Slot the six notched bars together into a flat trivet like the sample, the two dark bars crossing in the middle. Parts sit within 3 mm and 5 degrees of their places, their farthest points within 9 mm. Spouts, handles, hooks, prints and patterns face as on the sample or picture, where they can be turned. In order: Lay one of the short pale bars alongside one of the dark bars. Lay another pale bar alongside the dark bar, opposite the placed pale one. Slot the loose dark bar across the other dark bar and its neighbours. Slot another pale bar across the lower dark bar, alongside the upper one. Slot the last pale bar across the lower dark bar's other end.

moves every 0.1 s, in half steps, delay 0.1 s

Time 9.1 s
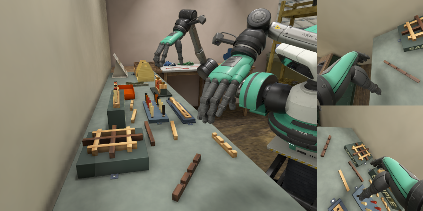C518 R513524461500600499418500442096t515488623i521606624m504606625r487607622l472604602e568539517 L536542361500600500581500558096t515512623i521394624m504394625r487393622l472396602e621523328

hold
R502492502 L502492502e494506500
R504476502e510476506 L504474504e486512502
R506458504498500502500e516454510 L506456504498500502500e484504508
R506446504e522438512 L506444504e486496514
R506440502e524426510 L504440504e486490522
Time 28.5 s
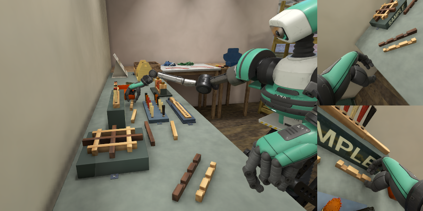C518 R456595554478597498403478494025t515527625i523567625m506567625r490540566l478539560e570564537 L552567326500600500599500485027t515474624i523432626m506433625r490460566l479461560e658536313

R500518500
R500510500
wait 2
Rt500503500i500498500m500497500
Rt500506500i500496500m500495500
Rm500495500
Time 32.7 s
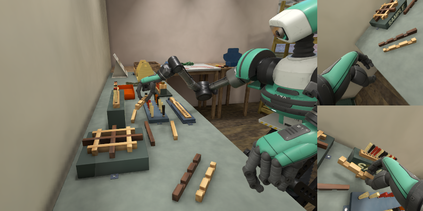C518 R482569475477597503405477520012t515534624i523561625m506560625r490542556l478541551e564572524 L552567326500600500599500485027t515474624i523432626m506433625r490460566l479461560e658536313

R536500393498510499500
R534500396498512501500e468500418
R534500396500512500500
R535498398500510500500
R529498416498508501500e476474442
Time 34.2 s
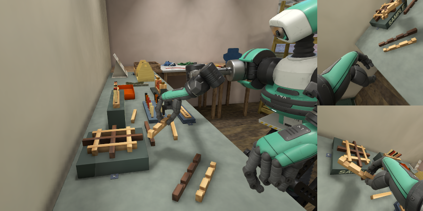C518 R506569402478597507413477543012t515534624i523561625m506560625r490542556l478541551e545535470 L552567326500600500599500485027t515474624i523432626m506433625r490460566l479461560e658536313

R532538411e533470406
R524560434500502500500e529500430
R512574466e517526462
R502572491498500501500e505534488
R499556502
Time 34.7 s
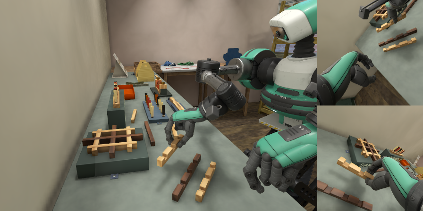C518 R512581385479597508414477546012t514534624i523561625m507561625r490543555l478542551e551534454 L552567326500600500599500485027t515474624i523432626m506433625r490460566l479461560e658536313

R501536502
R500516500
hold
hold
hold
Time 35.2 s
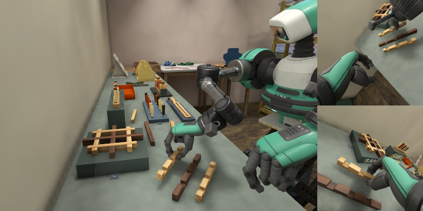C518 R512590385478597508414477546012t514534624i523561625m507561625r490543555l478542551e552538454 L552567326500600500599500485027t515474624i523432626m506433625r490460566l479461560e658536313

R501516504495500495500
R504534507490500492500
R503534505492500494500
R501520502
R500510500
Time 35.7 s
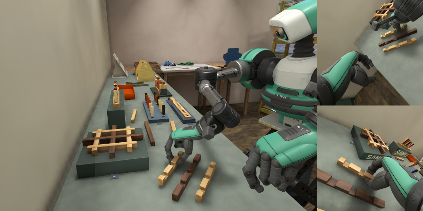C518 R512596385482598503414483547012t514534624i523561625m507561625r490543555l478542551e550541457 L552567326500600500599500485027t515474624i523432626m506433625r490460566l479461560e658536313

R500508500
hold
R501502502
hold
Rt502513496
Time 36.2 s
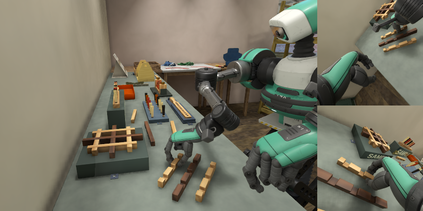C518 R512597386482598503414483547012t514534624i523561625m507561625r490543555l478542551e551542457 L552567326500600500599500485027t515474624i523432626m506433625r490460566l479461560e658536313

hold
hold
Rt500507498i500497499m500497499
Rt499500500i500499500m500500501
Rt500499500i500501500m500501500
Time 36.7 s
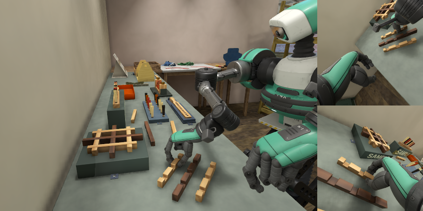C518 R512597386482598503414483547012t515534624i524561625m507561626r490543555l478542551e551542457 L552567326500600500599500485027t515474624i523432626m506433625r490460566l479461560e658536313

Rt500499500i500502500m500502500
Rt500498500i500503500m500502499
Rt500498500i500503500m500503500
Rt500494500i500506500m500506500r500499504l500498503
Ri500504500l500499503
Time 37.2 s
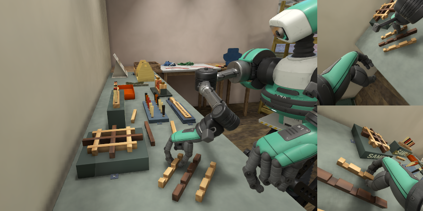C518 R512597386482598503414483547021t514530624i524565625m507565626r490542556l478542551e551542457 L552567326500600500599500485027t515474624i523432626m506433625r490460566l479461560e658536313

Rt501495500r500498507l501497504
Rr500499504l501499505
Ri500501500l500500503
Rr500500502l500500503
R500488500r500500502
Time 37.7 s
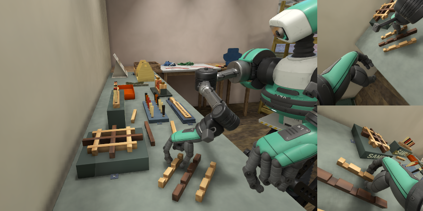C518 R512597386482598503414483547029t515525624i524569625m507569626r490541563l478540557e551542457 L552567326500600500599500485027t515474624i523432626m506433625r490460566l479461560e658536313

R500468500r500500502
R501444502r500500502l501500501e495468503
R501426504l501500501
R492422523499496498500r500500502
R479434553499488496500l500500501
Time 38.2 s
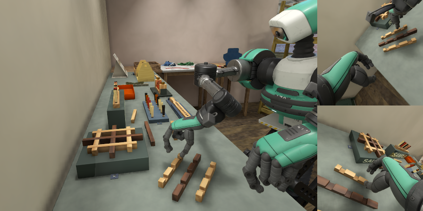C518 R512585386482598503413483547029t515525624i524569625m507569626r490541565l479539559e550537458 L552567326500600500599500485027t515474624i523432626m506433625r490460566l479461560e657537313

R468456581501482496500
R463478595500476494500e474482619
R462490599500472492500e483486629
R464496599500468492500e494494632
R464500597502468491500e505502627
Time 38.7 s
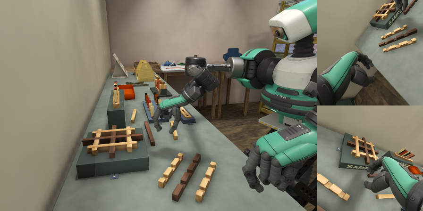C518 R504577408487599499405488528029t515525624i524569625m507569626r490541566l479539560e543531484 L552567326500600500599500485027t515474624i523432626m506433625r490460566l479461560e658536313

R462498597502468491500e516502620
R460498598502468491500e526500611
R462500597504468491500
R462502597504468491500
R464506597504470491500
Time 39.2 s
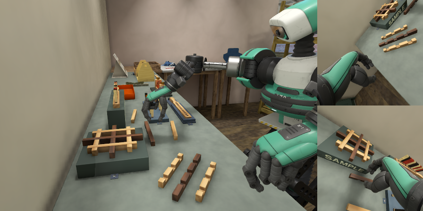C518 R493577436496600499400496496029t515525624i524569625m507569626r490541566l479539560e550532519 L552567326500600500599500485027t515474624i523432626m506433625r490460566l479461560e658536313

R464510588502476493500
R470522574501482498500
R481532553501490498500
R490536525
R497528505500498500500
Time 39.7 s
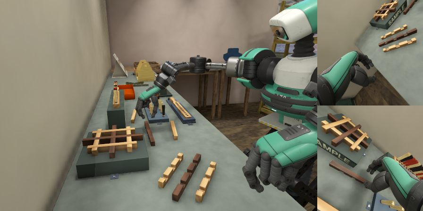C518 R486582453500600500402500482029t515525624i524569625m507569626r490541566l479539560e556534530 L552567326500600500599500485027t515474624i523432626m506433625r490460566l479461560e658536313

hold
R502502499
hold
hold
R499514498
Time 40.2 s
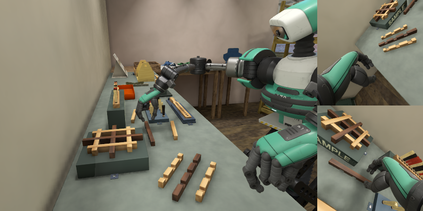C518 R486585453500600500402500481029t515525624i524569625m507569626r490541566l479539560e557535531 L552567326500600500599500485027t515474624i523432626m506433625r490460566l479461560e658536313

R499528498e497500497
R499536498
R498534499
R500534500
R500530500
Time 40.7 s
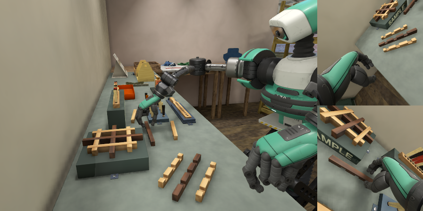C518 R486593453500600500402500481029t515525624i524569625m507569626r490541566l479539560e556537530 L552567326500600500599500485027t515474624i523432626m506433625r490460566l479461560e658536313

R500524500
R500518500
R500508500
hold
R502500499502500499500
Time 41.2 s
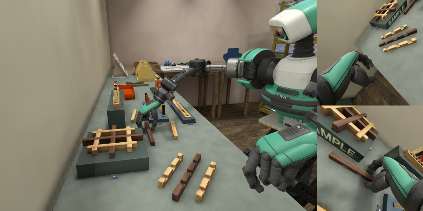C518 R486597453500600500402500481029t515525624i524569625m507569626r490541566l479539560e556538530 L552567326500600500599500485027t515474624i523432626m506433625r490460566l479461560e658536313

Rt500502500i500498500m499496499
Rt500505500i500496500m499494499
hold
Rt500504500i500496500m500495500
Rt500504500i500496500m500496500
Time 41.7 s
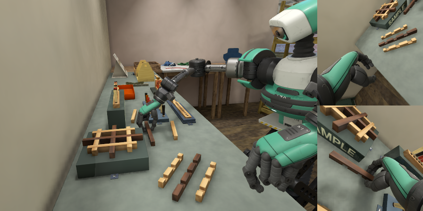C518 R486597453500600501402500481020t515529624i524565625m506563625r490541566l479539560e556538530 L552567326500600500599500485027t515474624i523432626m506433625r490460566l479461560e658536313

Rt500504500i500496500m500496500
Rt500504500i500496500m500495500
Rt500499500i500496500m500501500
Ri500496500m500501500
Rt500502499i500499500m500499499
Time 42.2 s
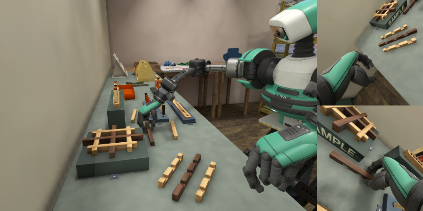C518 R486597453500600501402500481015t515530625i524560625m506561625r490541566l479539560e556538530 L552567326500600500599500485027t515474624i523432626m506433625r490460566l479461560e658536313

Rt500509498i499499499m500495499r500500499l500500499
Rt501515496i499497499m500493498r500500497l500500497
Rt501518495i499494498m500492497l501500497
Rr500500497
Rt501515495i499492497m499491496r500500497l501501498
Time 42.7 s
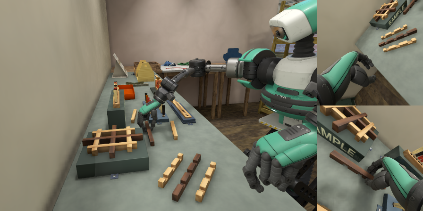C518 R486597453500600501402500481011t515533624i524560625m507560625r490541564l479539557e556538530 L552567326500600500599500485027t515474624i523432626m506433625r490460566l479461560e658536313

Rl501500498
Rr500500497l500500498
R500496500i499493498r500500497l500500498
R500480500
R500458500r500501497l500501498
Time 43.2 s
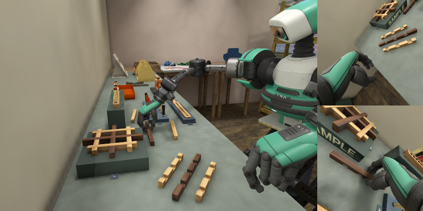C518 R486597453500600501402500481011t515533624i524560625m506559625r490540560l479540554e556538530 L552567326500600500599500485027t515474624i523432626m506433625r490460566l479461560e658536313

R503436495
R507424486500498500500
R517432456500488500500r499501498l500501498
R528452428500480500500e482480472
R534474410498474499500e478484463
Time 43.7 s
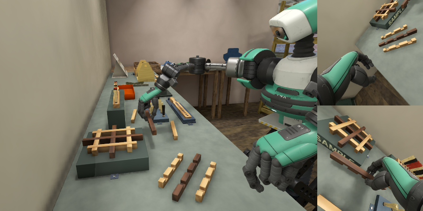C518 R489580444500600500403500474011t515533624i524560625m506559625r490542556l478541551e554534527 L552567326500600500599500485027t515474624i523432626m506433625r490460566l479461560e658536313

R535488406498470499500
R535496406498468499500
R537498405498466499500
R535500408498464499500
R533500408498464499500e483498451
